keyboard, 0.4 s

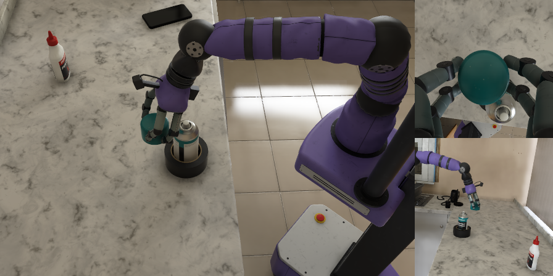R -88 747 616, -37 93 -9, -22 0 98, 47, tips 18 -31 146, 18 32 146, -18 32 146, -18 -33 146. Camera 948, 3 79 62, 100 -4 0

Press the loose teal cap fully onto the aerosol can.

> d4 r6 w4 x14
